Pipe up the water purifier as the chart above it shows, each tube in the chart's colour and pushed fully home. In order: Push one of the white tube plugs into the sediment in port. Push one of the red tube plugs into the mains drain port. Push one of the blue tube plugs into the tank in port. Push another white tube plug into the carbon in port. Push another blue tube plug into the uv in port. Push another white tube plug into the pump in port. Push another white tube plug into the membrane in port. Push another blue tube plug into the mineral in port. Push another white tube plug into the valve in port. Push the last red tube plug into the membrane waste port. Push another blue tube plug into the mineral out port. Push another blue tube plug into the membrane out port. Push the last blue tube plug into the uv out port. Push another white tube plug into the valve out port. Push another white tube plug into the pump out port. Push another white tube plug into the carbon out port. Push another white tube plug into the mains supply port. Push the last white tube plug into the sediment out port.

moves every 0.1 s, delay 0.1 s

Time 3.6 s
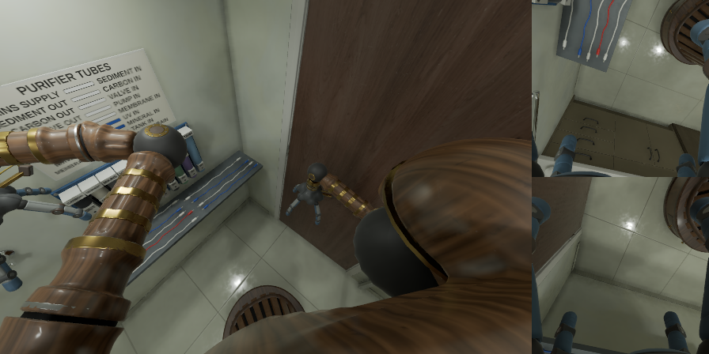C552 R554717369500600500409500457196t500390679i609500679m500609679r391500679e619652287 L342622297500600500591500542195t500610679i643500660m500390679r357500660e438574327 E474552

hold
R496497495500501505500t500505500i495500500m500495500r505500500 L491501495501502504500t500495500m500505500e500495500
R492495490500502510500t500510500i490500500m500490500r510500500 L480502491501504509500t500490500m500511500e500497500
R486488485500504518500t500511500i489500500m500489500r511500500 L466501484501507515500t500488500m500512500e497511500
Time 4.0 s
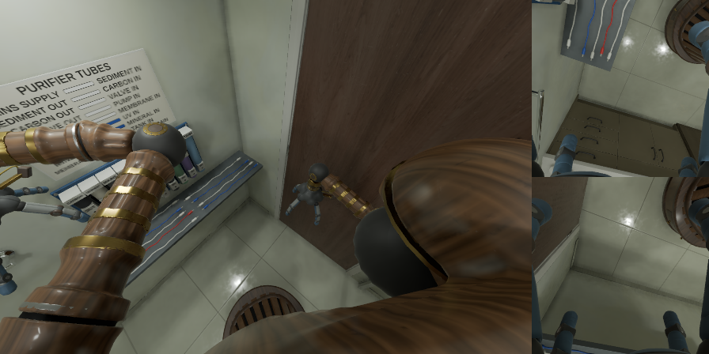C552 R553717367495600500409495459192t500394679i606500679m500606679r394500679e619653285 L339623296496600501591504540193t500606679i645500658m500394679r355500658e438573326 E474552

R479480483500506527500t500509500i489500500m500489500r511500500e496510458 L453498478500510522500t500491500m500511500e492523498
R476469488503508531500t500506500i489500500m500489500r511500500e497507456 L445491473498511526500t500494500m500511500e491529497
R475459494505509532500t500505500i489500500m500489500r511500500e491508455 L442484470496510528500t500495500m500511500e489532496
R476450501508510533500t500506500i489500500m500489500r511500500e481513456 L443476469494510530500t500494500m500511500e488535494
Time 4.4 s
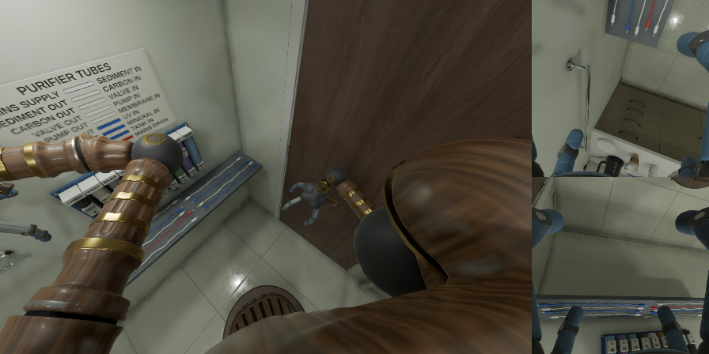C552 R542706363457590506414461466166t500406679i591500679m500591679r409500679e618656268 L317620288464593502590534526165t500594679i646500658m500409679r354500658e434580326 E474552

R479442509510511533500t500507500i489500500m500489500r511500500 L443467467492509531500t500493500m500511500e484537492
R484435515512512532500t500508500i489500500m500489500r511500500 L447459466490508531500t500492500m500511500e482538490
R488431518513512530500t500508500i489500500m500489500r511500500 L451453465489507531500t500492500m500511500e478539487
R490429520513511529500t500509500i489500500m500489500r511500500 L457447466489506531500t500492500m500512500e477540485
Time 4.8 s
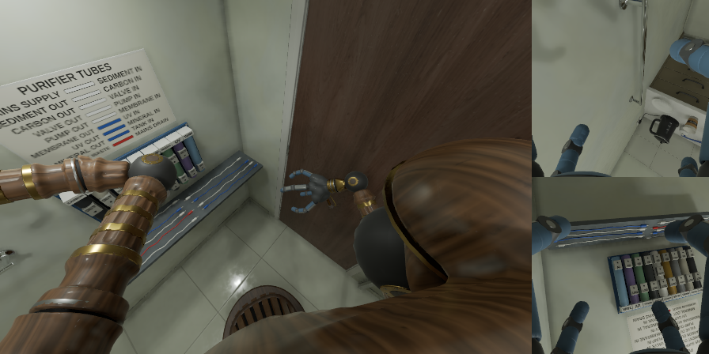C552 R533679369424558529435430470143t500415679i577500679m500577679r423500679e607662250 L291604274427569500568572508142t500585679i646500658m500423679r354500658e425594324 E474552

R492428522513511528500t500509500i489500500m500489500r511500500 L462442467488505531500t500492500m500512500e474540482
R493427523513510528500t500509500i488500500m500488500r512500500 L467438470486505530500t500492500m500512500e471541478
R492427523512509528500t500509500i488500500m500488500r512500500 L473436472485505530500t500492500m500512500e468543473
R488427524509507529500t500510500i488500500m500488500r512500500 L480435475484505531500t500492500m500512500e467545467
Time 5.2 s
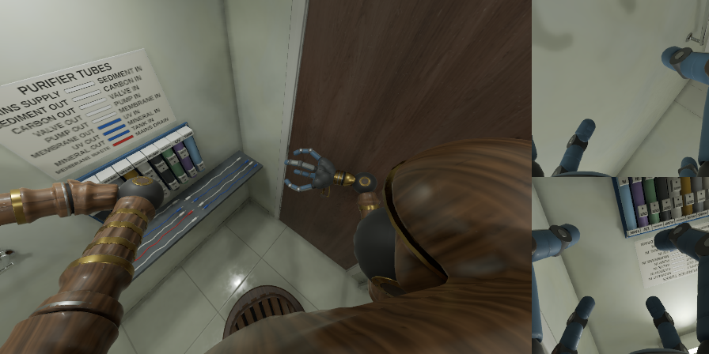C552 R530645380414516549463415463117t500427679i563500679m500563679r437500679e592669247 L274576261405531497531594487117t500574679i646500658m500437679r354500658e412609317 E474552

R484427524508505530500t500512500i487500500m500487500r513500500 L485435479483505531500t500489500m500512500e465547461
R478429524506502530500t500512500i487500500m500487500r513500500 L492437484483506530500t500488500m500513500e463548454
R473431523503498530500t500512500i487500500m500487500r513500500 L499441487482508529500t500488500m500513500e463547448
R468435520501495529500t500513499i487500499m500487499r513500499 L504451491482509527500t500487500m500513500e467543445
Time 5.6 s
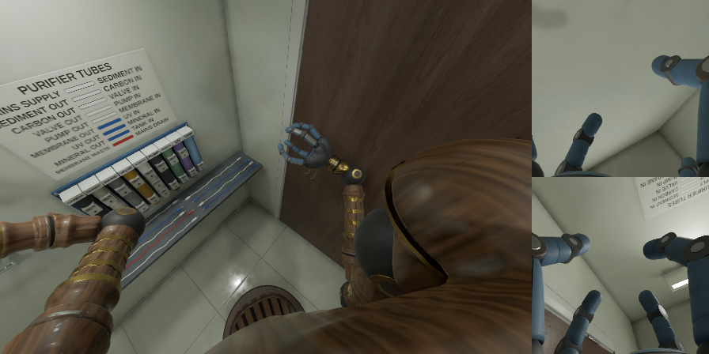C552 R522613391419474553499410456087t500442679i548500679m500548679r452500679e573677259 L269547253401488504488592463088t500560679i646500658m500453679r354500658e396626302 E474552

R465440517500493527500t500513499i487500499m500487499r513500499 L508462494483509525500t500487500m500513500e471539444
R466443514500491524500t500513500i488500500m500488500r512500500 L512470495485509522500t500487500m500513500e475534446
R468446512499490520500t500512500i495500500m500495500r505500500e443495541 L515476494487510519500t500487499m500513499e478527449
R471447511499490518500t500512500i495500500m500495500r505500500 L517481494488510517500t500487499m500508499e481521453
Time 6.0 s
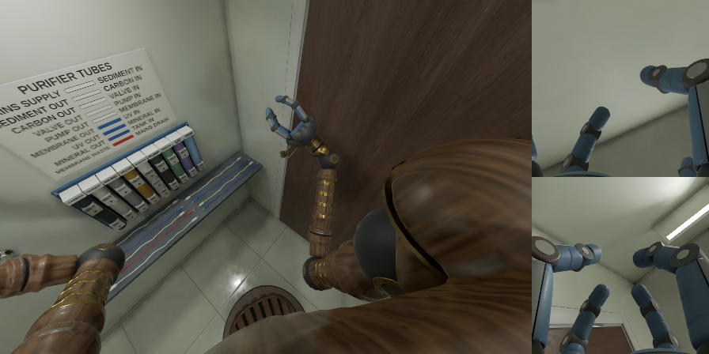C552 R508585399429445543538418458055t500458679i533500679m500533679r467500679e546680279 L273530252411459522454571446056t500543679i646500658m500468680r354500658e382640280 E474552

R481448509501490513500t500502499i495500498m500495498r505500498 L520483492489510516500t500487500m500506500e483516457
R489449508503491509500t500512494i478500490m500478490r522500490 L522484490490510515500t500489500m500505500e484510461
R495448508504493506500t500504500i500500501m500500501r500500501 L524485490490510514500t500492500m500501500e484506465
R500447508506495500500t500500502i506500503m500506503r494500503 L530484489490510514500t500493496i498500502m500514493r502500502
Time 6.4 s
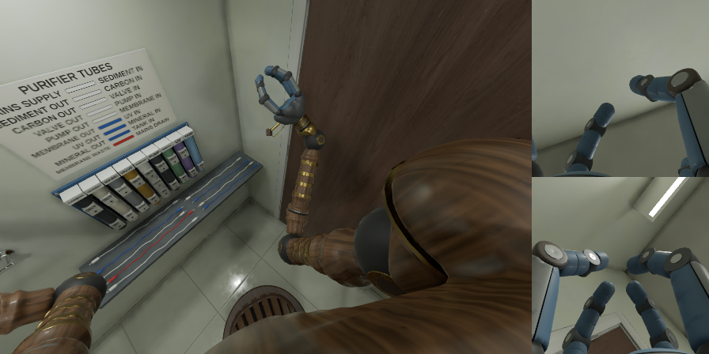C552 R500562403434432531558427464030t500471676i520500674m500520674r480500674e525673298 L281522249426446540433550444032t500528679i646500658m500476679r354500658e374646262 E474552

R506445508508497495500t500498503 L535482487490510515500t500499500i501500500m500501500r499500500
R508444508508498492500t500501501 L539481486489511516500t500498500m500502499
R506445508509501486500 L544480486489511517500t500488494i498500502m500515491r502500502
R504446508510504481500t500501500 L548480487489511518500t500476486i494500505m500532478r506500505e479487477
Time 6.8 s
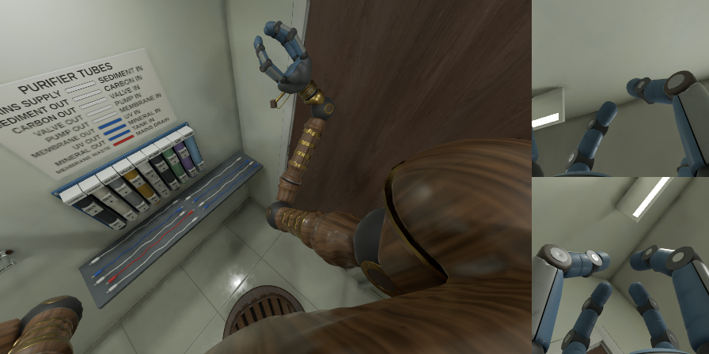C552 R500537406426435520553427458040t500470679i530500679m500530679r470500679e514658324 L297514244446440559417525450022t500523678i645500658m500482677r355500658e366646248 E474552

R498448507509506478500 L553480489488511519500t500503502i501500499m500495503r499500499e477484479
R486451506508508475500 L558482492487511520500t500502502i500500499m500497503r500500499e477481478
R475453505509510473500 L562484494487512521500t500510507i504500496m500482510r496500496e476478479
R461455503510513472500 L568486497485514522500e474472480
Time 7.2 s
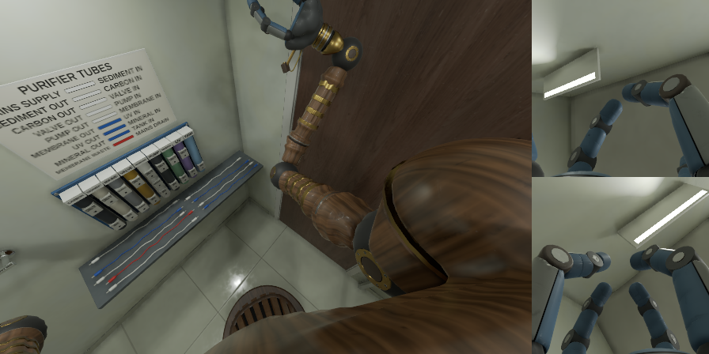C552 R494516410410462520521421443040t500470679i530500679m500530679r470500679e518633352 L321507240474440575408492461006t500516675i643500660m500490673r357500660e355639237 E474552

R449458500511515471500 L573489501483515523500t500505503
R444463496513517471500 L574492506481516523500
R443470494516519472500 L574496512479517522500
R447477494518520474500 L573499518477519519500
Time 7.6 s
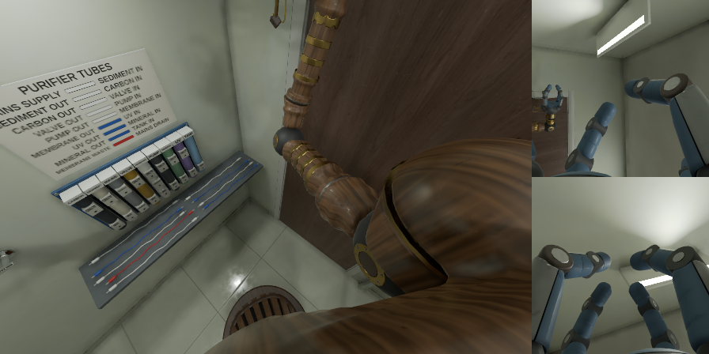C552 R472500411408498538473434430040t500470679i530500679m500530679r470500679e521605369 L354503242509458590412455488024t500522679i645500658m500478679r355500658e344625228 E474552

R453484495520520475500 L572502524474519516500
R463494498522520476500 L569504531471518512500
R472502501523521477500 L565507536469517508500
R483512505523520477500 L559511541467513502500
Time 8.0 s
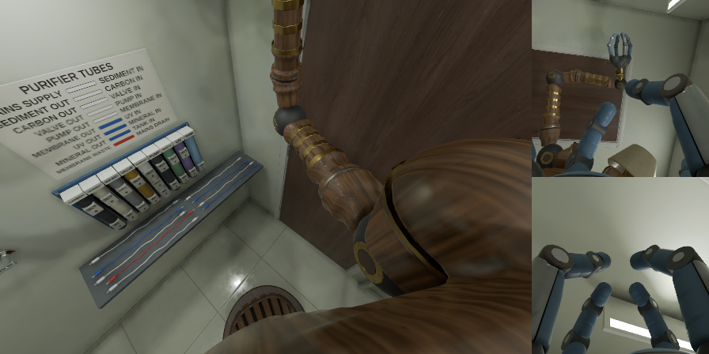C552 R453495412427514567432475431040t500470679i530500679m500530679r470500679e521587374 L385506254539500592425442532024t500522679i645500658m500478679r354500658e333602226 E474552

R493521509524519477500e513506502 L553515544465508498500
R502530512524518476500e522516502 L545520547464503495500
R508538513523517475500e532521502 L536525549465497492500
R514546513522514473500 L527531550467491490500
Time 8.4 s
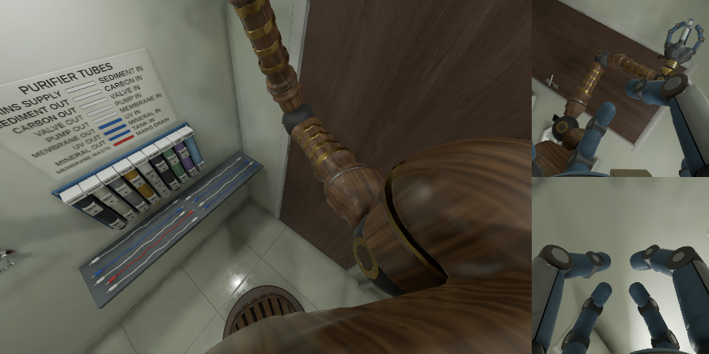C552 R451505417455508589415527455040t500470679i530500679m500530679r470500679e528588375 L406516274549543576428472563024t500522679i645500658m500478679r354500658e329579231 E474552

R517551511521511471500 L519536551469486490500e500488510
R516555507519508470500 L510542550471482490500e500497507
R513558501518504469500 L502548548474479489500e502505506
R505559494516498468500 L494554545477477490500
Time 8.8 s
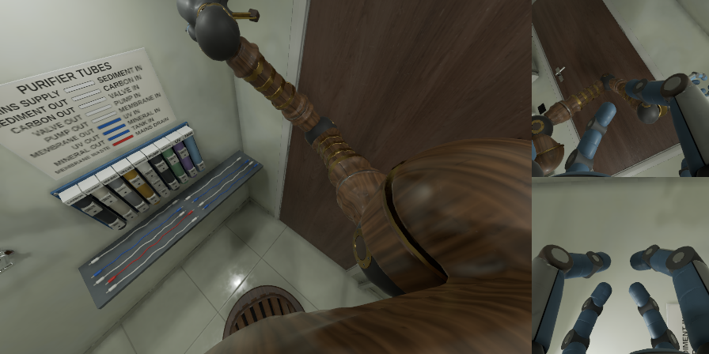C552 R457528421471495596433573484040t500470679i530500679m500530679r470500679e549600373 L412533295543568559414512549024t500522679i645500658m500478679r354500658e329571235 E474552

R496557488514493467500 L488559542479476491500
R485554483512488467500 L484563538481474491500
R476551479509484468500 L482566534482474492500e503530497
R471550475506481469500 L482570528483474493500e503532492
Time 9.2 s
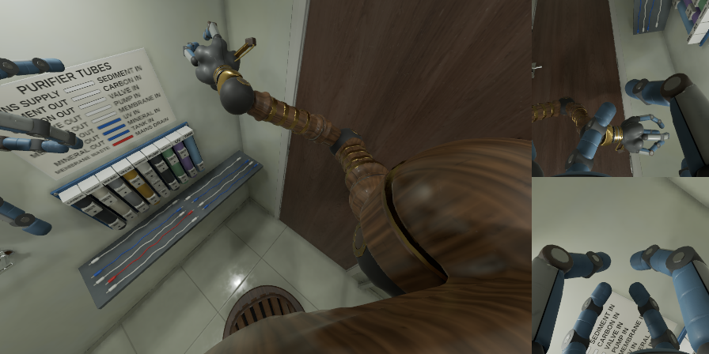C552 R452553416456493590479598498040t500470679i530500679m500530679r470500679e571608368 L406561314535580549407536508024t500522679i645500658m500478679r354500658e330581236 E474552

R470550472505478470500e533471500 L482573523485474494500e505536492
R473553470503476472500e532463501 L483575518486475495500e508539492
R479554469500476474500e527458502 L485577514487475496500e510541491
R487551470498477476500e523455502 L489578509487475496500e512542490
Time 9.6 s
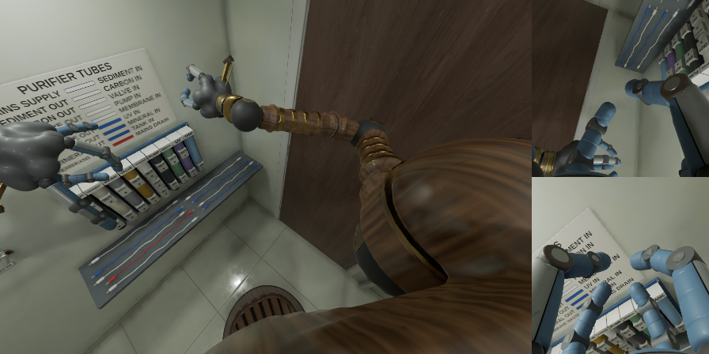C552 R439578403431512571523597506040t500470679i530500679m500530679r470500679e586598367 L398594324527588540416542464024t500522679i646500658m500478679r354500658e332597232 E474552

R494546472497480479500 L492580504488475496500e515543488
R499533479497485485500 L495580500488476497500
R501519486497490491500 L499581496489476498500
R501508493497495496500 L503581492489476498500
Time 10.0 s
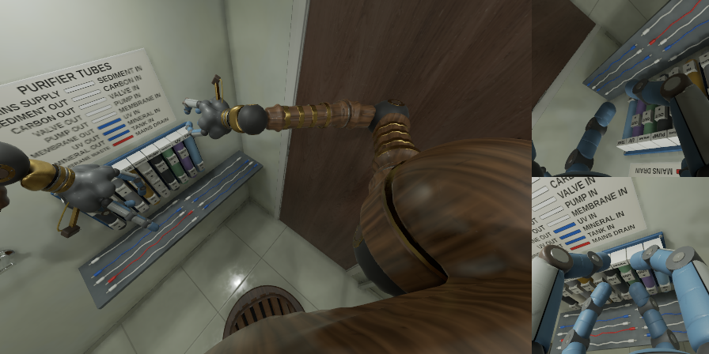C552 R436597392421533552546588513040t500470679i530500679m500530679r470500679e594582367 L394629326520593531439537430024t500522679i646500658m500478679r354500658e338616226 E474552

L507580489490476498500e527544483
L512578486490475499500e528541482
L514577482490474499500e532541482
L514575478490474500500e524528479
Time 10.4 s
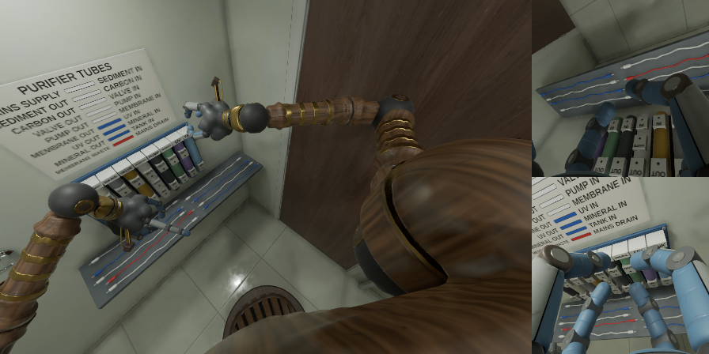C552 R436599391421536549547587512040t500470679i530500679m500530679r470500679e595578367 L398665321513596523471526408024t500522679i646500658m500478679r354500658e351637218 E474552

L512572474490474500500e510510478
L504570469490473501500e512510475
L495567465490472501500e521518473
L489558463490474502500
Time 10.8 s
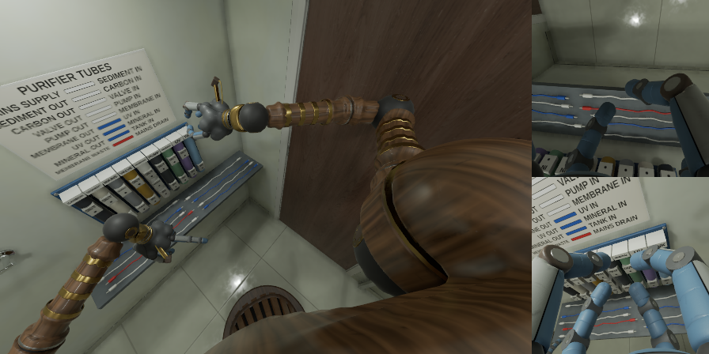C552 R436599391421536549547587512040t500470679i530500679m500530679r470500679e595578367 L399702306504599510518509402024t500522679i646500658m500478679r354500658e362649202 E474552

L486547465491478502500
L489533473493485501500
L492520481495491501500
L496509490
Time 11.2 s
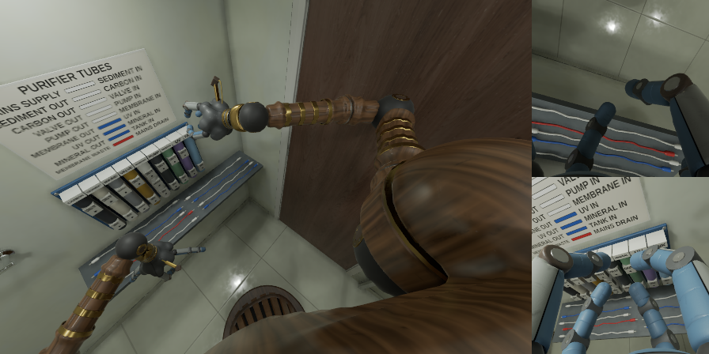C552 R436599392421536549547587512040t500470679i530500679m500530679r470500679e595578368 L394717295501600501541500409024t500522679i646500658m500478679r354500658e367652194 E474552

hold
hold
hold
hold
R501499498
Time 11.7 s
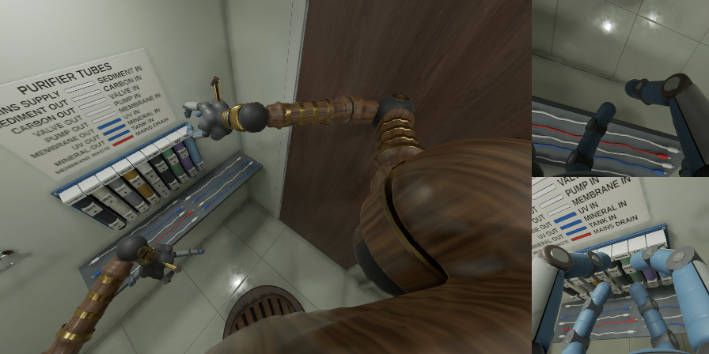C552 R436599392421536549547587512040t500470679i530500679m500530679r470500679e595578367 L394719294501600499542499409024t500522679i646500658m500478679r354500658e368652193 E474552

R501498497 L501499499
L501498498
R501499498
hold
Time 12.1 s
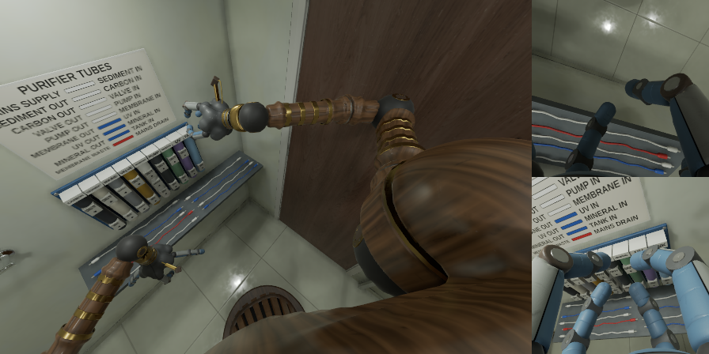C552 R436598391421536549547587512040t500470679i530500679m500530679r470500679e595578368 L394718293500600500542499409024t500522679i646500658m500478679r354500658e368652193 E474552

hold
L501500500
R501501499 L501502500
R501505499e500504500 L500505499e501507502
R501510499e499509501 L500510499e501513502
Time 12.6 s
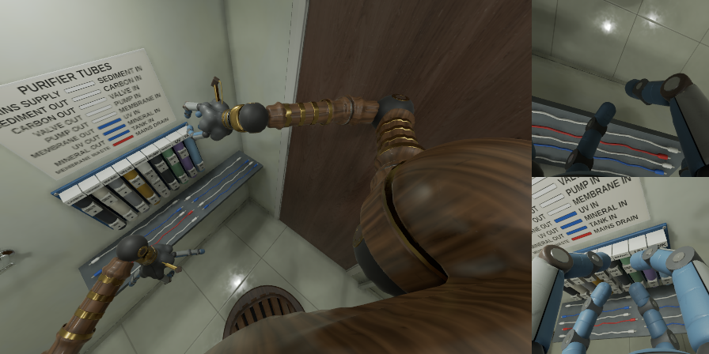C552 R436599391421536549547587512040t500470679i530500679m500530679r470500679e595578367 L394719294500600499542499409024t500522679i646500658m500478679r354500658e368652193 E474552

R501514499e499514501 L501514499e500517502
R500517499e499518500 L501517499e499519503
R501521499e499522500 L501521499e500521502
R501524498e499525500 L500525499e501522502
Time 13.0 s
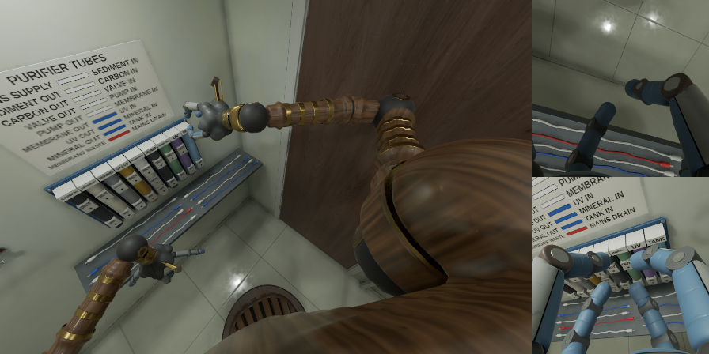C552 R436599391421536549547587512040t500470679i530500679m500530679r470500679e595576368 L394719294501600499542499409024t500522679i646500658m500478679r354500658e368651193 E474552

R501524498e499525500 L500525499e501522502
R501521499e499522500 L501521499e500521502
R501519499e499520500 L501519499e500520502
R500519498e499520501 L501519499e500520502
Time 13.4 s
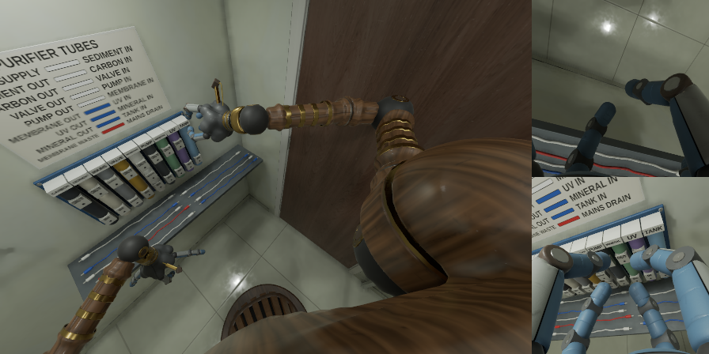C552 R436600391421536549547587512040t500470679i530500679m500530679r470500679e595578367 L394720294501600499542499409024t500522679i646500658m500478679r354500658e368651193 E474552

R500518498e499519501 L500518499e500520502
R501519499e499519500 L500518499e500520502
R501518499e499519500 L500518499e500520502
R501517499e499519501 L501518499e500520503
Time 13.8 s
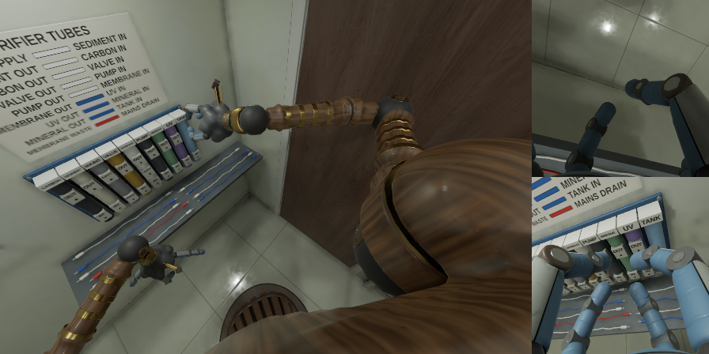C552 R436600391421536549547587512040t500470679i530500679m500530679r470500679e595578367 L394720294501600499542499409024t500522679i646500658m500478679r354500658e368651193 E474552

R500519499e499520500 L501519499e500520503
R500519499e499520500 L501519499e500520502
R501518499e499519500 L500518499e500520502
R501519499e500519500 L500519499e500520502
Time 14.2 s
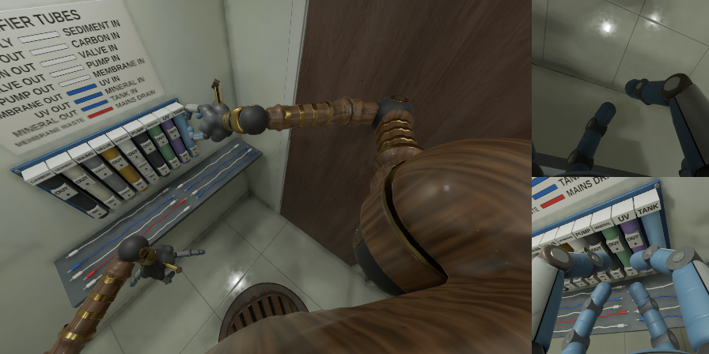C552 R436600391421536549547587512040t500470679i530500679m500530679r470500679e595578367 L394720294501600499542499409024t500522679i646500658m500478679r354500658e368651193 E474552

R501518498e499519500 L500519499e500520503
R501518499e499520500 L501519499e500520503
R500518499e499519501 L501518500e500520503
R500518499e499519501 L500518500e500520502
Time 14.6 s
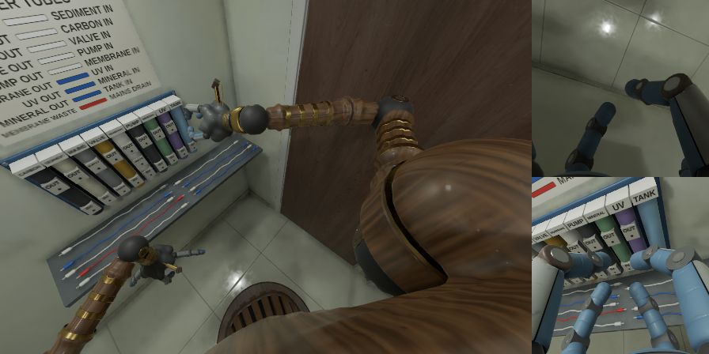C552 R436600391421536549547587512040t500470679i530500679m500530679r470500679e595578367 L394720294501600499542499409024t500522679i646500658m500478679r354500658e368651193 E474552

R501518499e499519500 L500518499e500520502
R501519499e500520500 L501520499e500520502
R501518498e499519500 L501519499e500520502
R501519499e499520500 L500519499e500520502
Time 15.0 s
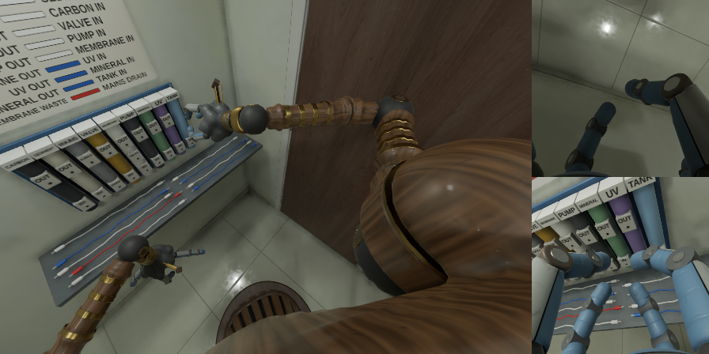C552 R436600391421536549547587512040t500470679i530500679m500530679r470500679e595578368 L394720294501600499542499409024t500522679i646500658m500478679r354500658e368651193 E474552

R500519499e499520500 L500518499e500520502
R500519499e499520500 L500519499e500520502
R501517499e499518500 L501518499e500520502
R501514499e500516501 L501514499e499520503
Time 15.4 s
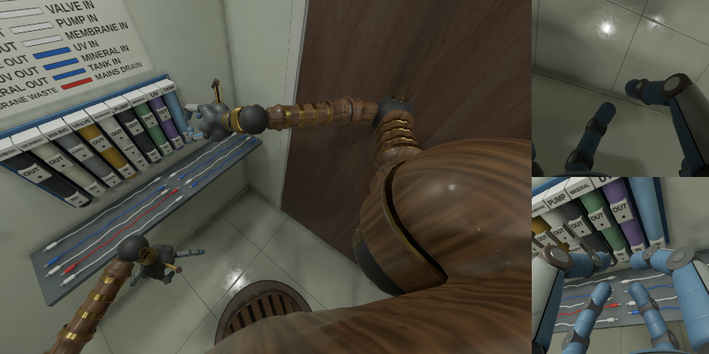C552 R436600391421536549547587512040t500470679i530500679m500530679r470500679e595578368 L394720294501600499542499409024t500522679i646500658m500478679r354500658e368651193 E474552

R501510499e499511501 L500509500e499516503
R500505498e499506501 L500505500e500509503
Re499502500 Le500503502
R501500499
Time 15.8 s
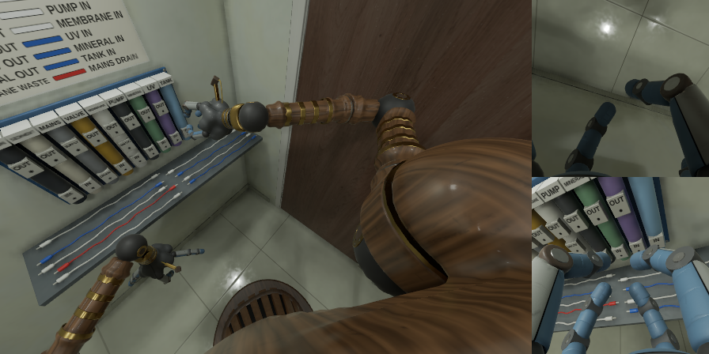C552 R436598391421536549547587512040t500470679i530500679m500530679r470500679e595577368 L394718294501600499542499409024t500522679i646500658m500478679r354500658e368652193 E474552

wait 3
E505499
E526495
E557490
E589484
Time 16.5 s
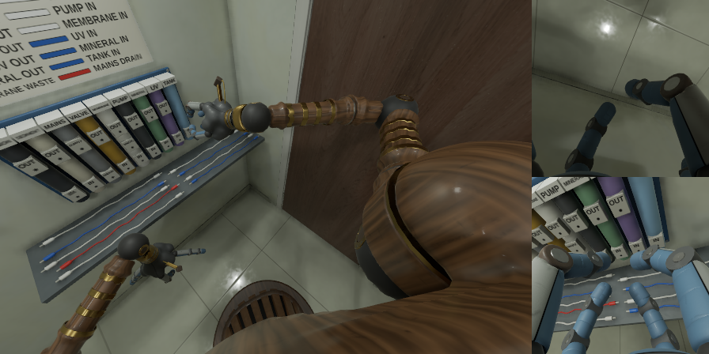C551 R441598393422536552548587511040t500470679i530500679m500530679r470500679e599577365 L396718297501600499539499408024t500522679i646500658m500478679r354500658e367652197 E476551

E610480
L500500499 E615479
E602481
E573486
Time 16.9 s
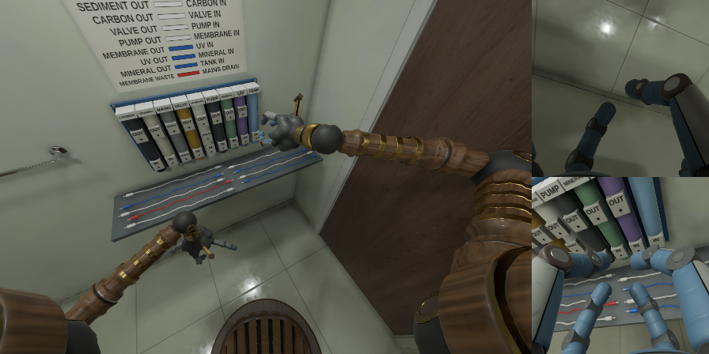C547 R514600401451536579548587490040t500470679i530500679m500530679r470500679e646579309 L433720333500600499497499400024t500522679i646500658m500478679r354500658e365654254 E500547

hold
hold
hold
hold
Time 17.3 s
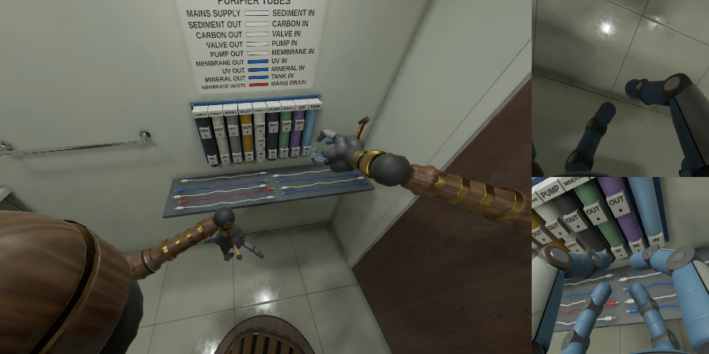C544 R556601392472536589544587478040t500470679i530500679m500530679r470500679e661580270 L460721345500600499473499404024t500522679i646500658m500478679r354500658e375655286 E515544

hold
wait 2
R492500498 L497491498500501499500e491489508
R482502497 L493480497500503498500e480478512
R468503496500500499500 L487465497501505496500e475474505
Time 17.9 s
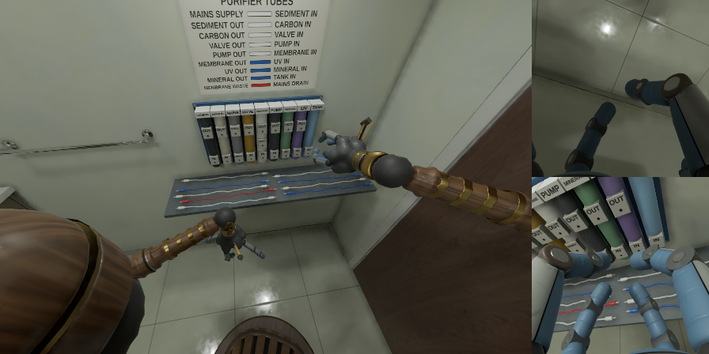C544 R555601391472536589544587478040t500470679i530500679m500530679r470500679e661580270 L460720345501600499472499404024t500522679i646500658m500478679r354500658e373653288 E515544

R455505494 L482452496501508494500
R444506493e468517547 L478443495500510493500
R437507493 L477438495500510492500
R435507493 L475439498500509493500
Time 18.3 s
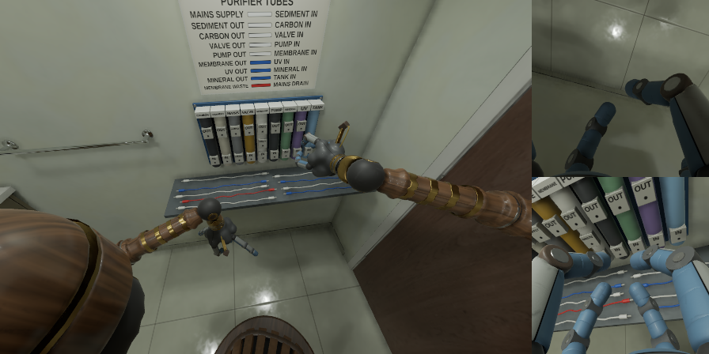C544 R537604390472537589545587478040t500470679i530500679m500530679r470500679e651585286 L453700344508600500461503408024t500522679i646500658m500478679r354500658e361641287 E515544

R436507492 L473444503501506494500
R443506492 L468454513502501497500
R452505493e458509533 L463465524502495500500
R467504495e468508522 L459475535503490502500
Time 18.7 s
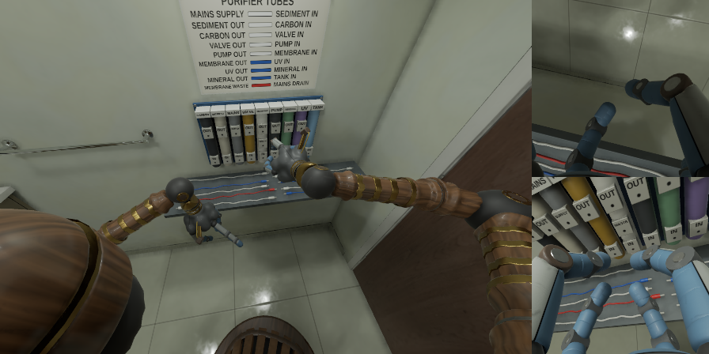C544 R509607387473537589545587478040t500470679i530500679m500530679r470500679e631590308 L442676346517599501454509412024t500522679i646500657m500478679r354500658e351629281 E515544

R480502497e480504513 L456482543504486504500
R492500497e492502505 L454484545505485505500
R499499498 L453485545505485505500
R501499498 L453491542503483505500
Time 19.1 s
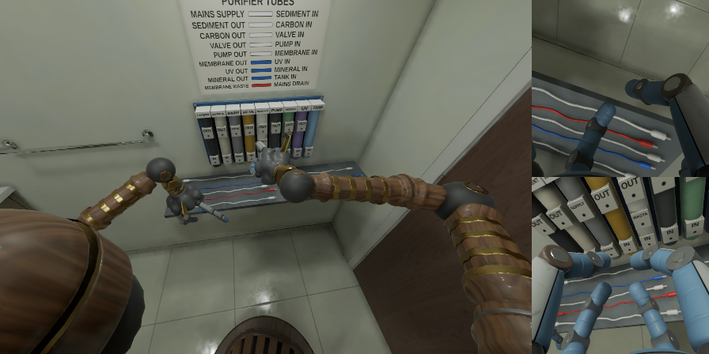C544 R499609386473537589545587478040t500470679i530500679m500530679r470500679e621592315 L422667365512599509471512405024t500522679i646500658m500478679r354500658e348622282 E515544

L454498538500482505500
L456509531496481504500e501491518
L460518523493481503500e502493518
L470518514493485503500e504498516
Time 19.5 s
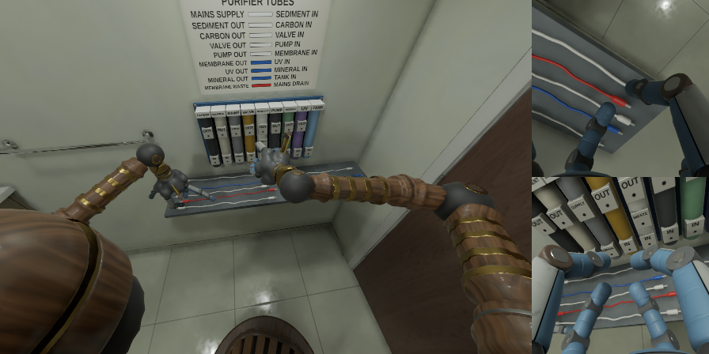C544 R498609386473537589545587478040t500470679i530500679m500530679r470500679e621592315 L402666382503600509496509400024t500522679i646500657m500478679r354500658e347617288 E515544

L481514507494490502500
L492507502497495501500
L498502499
hold
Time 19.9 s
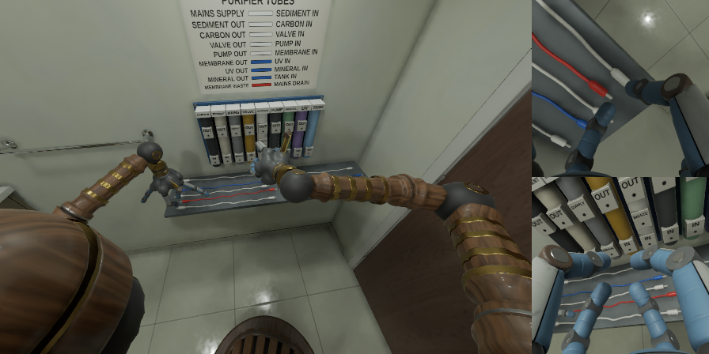C544 R499608386473537589545587478040t500470679i530500679m500530679r470500679e621592315 L393673386501600500512500401024t500522679i646500657m500478679r354500658e348617292 E515544

hold
hold
hold
R501499499 L501499499
R502499499 L502499499
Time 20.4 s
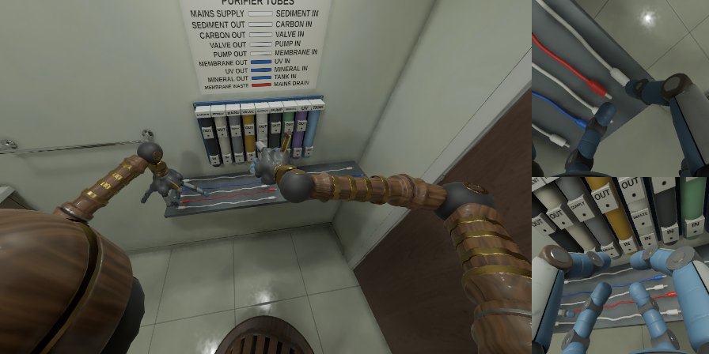C544 R498608386473537589545587478040t500470679i530500679m500530679r470500679e621592315 L392673386500600500512500401024t500522679i646500657m500478679r354500658e348617292 E515544

hold
hold
hold
L500504498
L499510496500499500500
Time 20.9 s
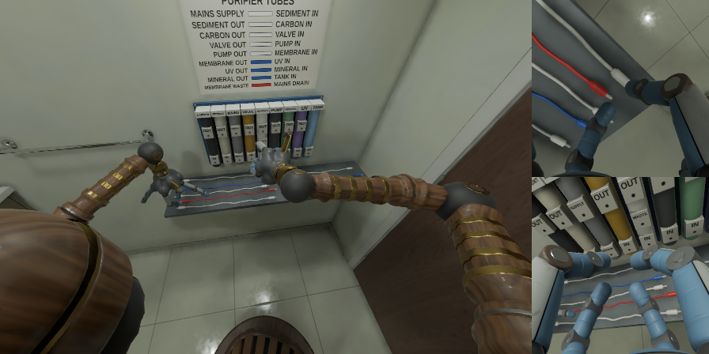C544 R499608386473537589545587478040t500470679i530500679m500530679r470500679e621592315 L393673386500600500512500401024t500522679i646500657m500478679r354500658e348617292 E515544

L498515495
L497518495
L498517496
L501514497
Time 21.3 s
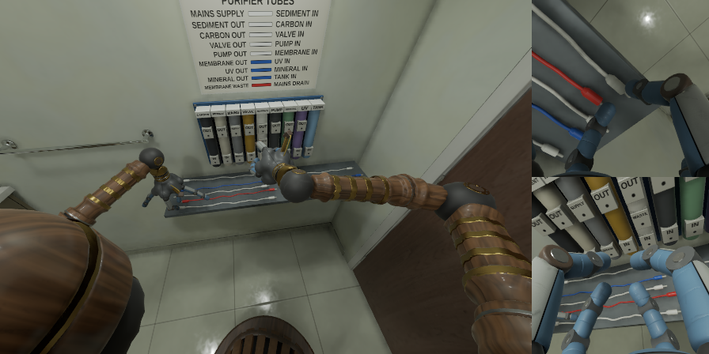C544 R499608386473537589545587478040t500470679i530500679m500530679r470500679e621592315 L391680385500600500513500401024t500522679i646500657m500478679r354500658e349621290 E515544

R501500499 L501509499
L500505499t500497500m500503500
Lt500495500m500505500e500498503
Lt500495500m500505500
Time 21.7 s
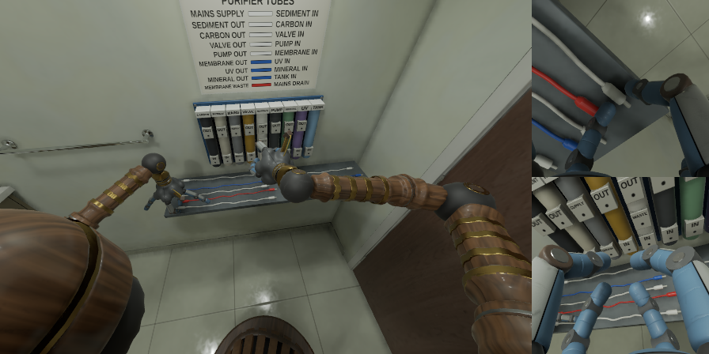C544 R499609386473537589545587478040t500470679i530500679m500530679r470500679e621592315 L391685384500600500513500401023t500521679i646500657m500478679r354500658e350623289 E515544

Lt500495500m500505500
L501499499t500495500m500506500
Lt500495500m500506500
Lt500496498i500500501m500506497r500500501
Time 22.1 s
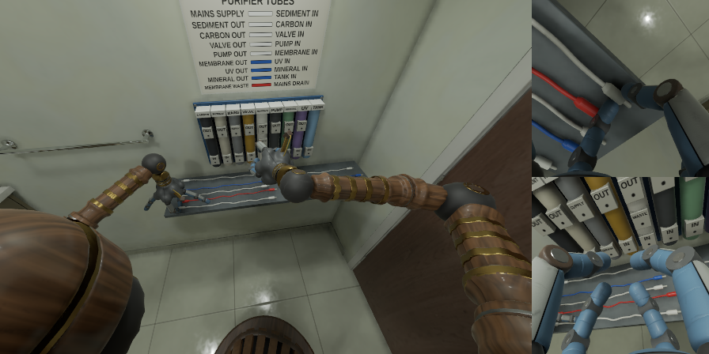C544 R499609386473537589545587478040t500470679i530500679m500530679r470500679e621592315 L391685384500600500513500401011t500515679i646500657m500484680r354500658e350622289 E515544

Lt500489493i496500504m500517489r504500504
Lt500482488i492500506m500526481r508500506
Lt500481487i492500506m500528480r508500506
Lt500480487i492500506r508500506
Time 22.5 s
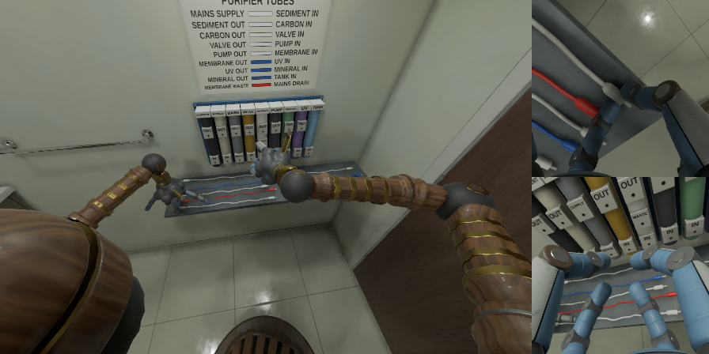C544 R499609387473537589545587478040t500470679i530500679m500530679r470500679e621592315 L391685384500600500513500401008t500514679i642500661m500486678r358500661e350623289 E515544

L501495499i492500506r508500506
L501491499i492500505m500527482r508500505
L500486499i492500505r508500505
L500484499i492500505r508500505
